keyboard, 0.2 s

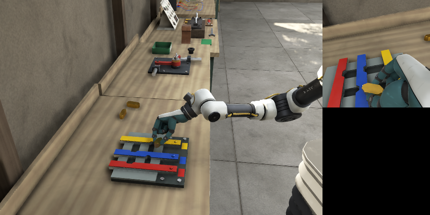R -17 652 886, -38 72 -58, -83 0 55, 6, tips 16 32 124, 16 61 125, 7 45 63, -10 42 56, -22 41 51. Base. Camera 723, -1 50 87, 100 1 0

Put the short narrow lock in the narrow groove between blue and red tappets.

> a14 s18 q8 x6 thumb 2 1 0
